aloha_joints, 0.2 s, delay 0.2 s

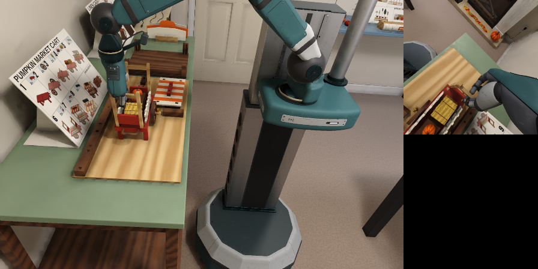R joints 79 38 78 64 -81, 132 -548 1028, -60 -1 -80, 80 2 -60, 0, tips 17 46 122, 18 63 109, 5 40 64. Torso joints 657. Base. Camera 879 -336 1501, -77 4 -63, -2 100 8
[1.384, 0.662, 1.364, 1.117, -1.406, 0.00, 0.017, 0.046, 0.122, 0.018, 0.063, 0.109, 0.005, 0.040, 0.064, 0.657, 0.000, 0.000, 0.000]

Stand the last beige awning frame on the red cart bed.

[1.394, 0.655, 1.380, 1.109, -1.439, 0.00, 0.018, 0.055, 0.118, 0.019, 0.059, 0.108, 0.005, 0.040, 0.063, 0.657, 0.000, 0.000, 0.000]
